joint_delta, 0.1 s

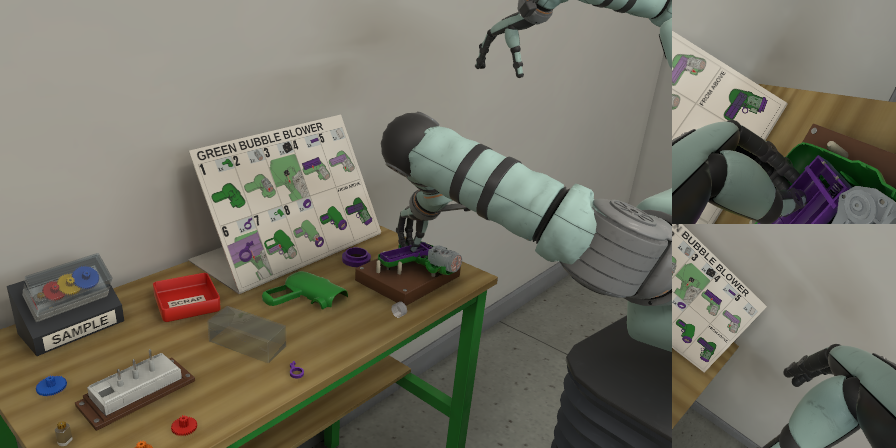R joints 141 52 -91 82 -111 99 -151, 553 -71 430, 0 0 -100, 100 0 0, 81, tips 13 -10 103, 18 89 104, 3 90 105. L joints 112 45 -113 96 -134 51 -109, 601 83 63, 1 2 -100, -98 18 0, 5, tips 13 -31 104, 18 -48 105, 4 -49 105. Torso joints 189. Base. Camera -264 932 674, 72 -54 -43, -59 -81 2

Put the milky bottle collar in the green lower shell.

Rt500500500 L510506501504513503489501t500501500i500500500m500500500 B500500500
